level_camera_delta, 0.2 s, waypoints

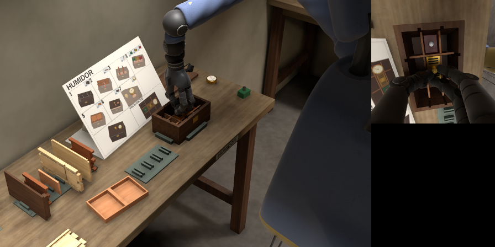R -24 1091 1481, 7 100 -7, 69 -9 -72, 0, tips 0 -9 175, 15 16 179, -15 2 174. Base. Camera 1175, 0 62 79, 100 0 0

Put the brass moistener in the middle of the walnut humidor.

R501506501500500500500t500513494i500478490m500497498 B500500500
